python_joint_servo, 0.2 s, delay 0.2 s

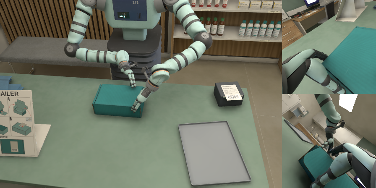R joints 40 26 -84 112 -19 -81 114, 389 53 64, 62 29 -73, 66 31 68, 81, tips 15 -15 102, 17 88 105, 3 90 105. L joints 58 47 -62 85 94 -56 46, 520 106 73, -31 -33 -89, -91 37 18, 81, tips 13 11 103, 18 -89 104, 4 -90 105. Torso joints 320. Base. Camera 1439 299 967, -73 -14 -67, -15 99 -4
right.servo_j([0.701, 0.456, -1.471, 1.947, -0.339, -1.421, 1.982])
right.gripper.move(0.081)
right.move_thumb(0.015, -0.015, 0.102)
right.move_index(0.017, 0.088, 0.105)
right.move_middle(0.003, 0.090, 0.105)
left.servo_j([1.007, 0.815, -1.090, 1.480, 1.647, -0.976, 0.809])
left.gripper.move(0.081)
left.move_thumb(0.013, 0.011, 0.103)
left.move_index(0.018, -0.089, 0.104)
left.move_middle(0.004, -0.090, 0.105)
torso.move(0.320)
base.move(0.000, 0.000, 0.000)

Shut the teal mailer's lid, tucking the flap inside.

right.servo_j([0.760, 0.473, -1.406, 2.014, -0.201, -1.451, 1.911])
right.gripper.move(0.079)
right.move_thumb(0.012, -0.008, 0.104)
right.move_index(0.017, 0.089, 0.104)
left.servo_j([0.997, 0.814, -1.089, 1.483, 1.628, -0.960, 0.807])
left.gripper.move(0.072)
left.move_thumb(0.011, 0.003, 0.105)
left.move_middle(0.004, -0.089, 0.105)
